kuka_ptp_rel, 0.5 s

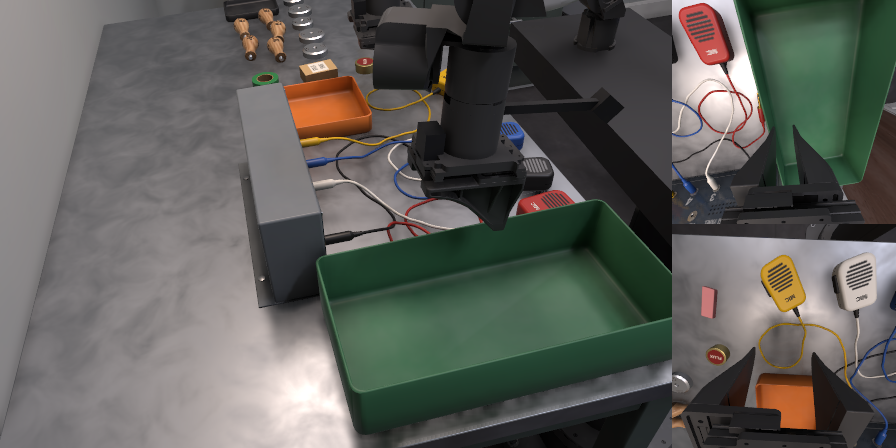R joints 1 28 91 62 92 0, 400 -300 82, -2 -3 -100, -1 100 -3, 75. L joints 21 32 78 68 96 22, 415 164 111, 8 7 -99, -3 100 7, 23. Camera 622 608 526, -6 -75 -66, -99 14 -7

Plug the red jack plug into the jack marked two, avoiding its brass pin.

L: PTP_REL {A1 9.13, A2 12.23, A3 -8.92, A4 -1.06, A5 5.93, A6 10.24}
